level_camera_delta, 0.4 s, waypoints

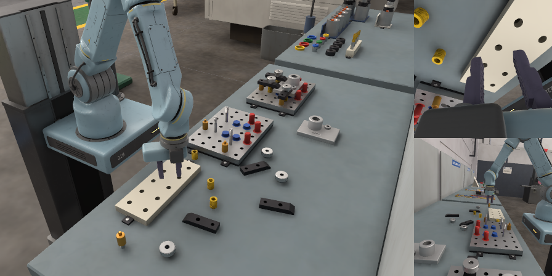R -77 566 690, 1 100 -1, -98 0 -20, 33. Base. Camera 667, 0 56 83, 100 0 0

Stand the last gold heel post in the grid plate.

R416509378500478500500
